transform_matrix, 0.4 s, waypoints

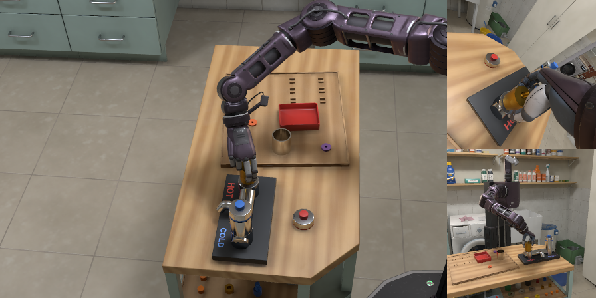R 500 -290 105, -1 -1 -100, 18 98 -1, 51, tips 12 8 104, 20 71 106, 5 71 106, -8 33 54, -18 33 48. Base. Camera 885 755 1319, -21 -67 -72, -93 35 -6
matrix: -0.984 0.177 -0.008 0.500 0.177 0.984 -0.011 -0.290 0.006 -0.013 -1.000 0.105; gripper: 0.051; thumb: 0.012 0.008 0.104; index: 0.020 0.071 0.106; middle: 0.005 0.071 0.106; ring: -0.008 0.033 0.054; little: -0.018 0.033 0.048
base: 0.000 0.000 0.000

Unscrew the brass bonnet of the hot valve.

matrix: -0.664 0.748 -0.002 0.499 0.748 0.664 -0.004 -0.290 -0.002 -0.005 -1.000 0.106; thumb: 0.012 0.007 0.104; index: 0.019 0.072 0.106; middle: 0.005 0.072 0.106; ring: -0.008 0.033 0.055; little: -0.018 0.033 0.049
